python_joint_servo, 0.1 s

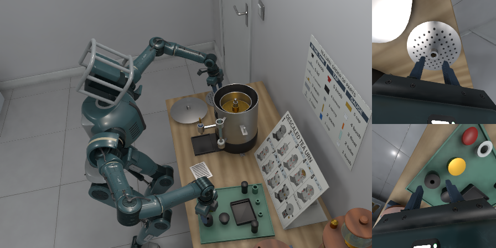R joints 109 67 -123 102 -86 73 -119, 438 -367 71, 1 0 -100, 48 88 1, 57. L joints 100 65 -117 81 100 -64 -17, 511 436 55, 15 -8 -98, 50 87 1, 44. Torso joints 332. Base. Camera 518 -1146 1432, -10 69 -71, 99 2 -11
right.servo_j([1.904, 1.164, -2.143, 1.786, -1.497, 1.279, -2.071])
right.gripper.move(0.057)
left.servo_j([1.749, 1.142, -2.040, 1.421, 1.741, -1.109, -0.296])
left.gripper.move(0.044)
torso.move(0.332)
base.move(0.000, 0.000, 0.000)

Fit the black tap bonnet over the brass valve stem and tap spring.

right.servo_j([1.901, 1.169, -2.144, 1.785, -1.502, 1.277, -2.072])
